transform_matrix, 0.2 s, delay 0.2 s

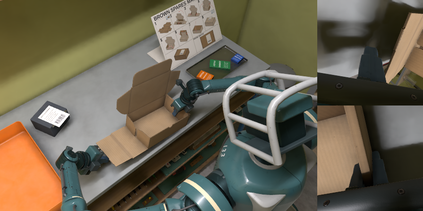R 494 -99 24, 27 19 -95, 3 -98 -19, 9. L 487 293 42, 2 -65 -76, 2 -76 66, 0. Base. Camera -92 493 1131, 48 -39 -79, -63 -78 1
right matrix: 0.963 0.029 0.267 0.494 -0.023 -0.982 0.188 -0.099 0.268 -0.187 -0.945 0.024; gripper: 0.009
left matrix: 1.000 0.020 0.023 0.487 0.030 -0.755 -0.655 0.293 0.004 0.655 -0.755 0.042; gripper: 0.000
base: 0.000 0.000 0.000

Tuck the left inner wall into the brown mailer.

right matrix: 0.964 0.028 0.264 0.494 -0.018 -0.985 0.170 -0.098 0.265 -0.168 -0.950 0.023; gripper: 0.006
left matrix: 1.000 0.014 0.028 0.488 0.030 -0.699 -0.714 0.257 0.009 0.715 -0.699 0.078; gripper: 0.048
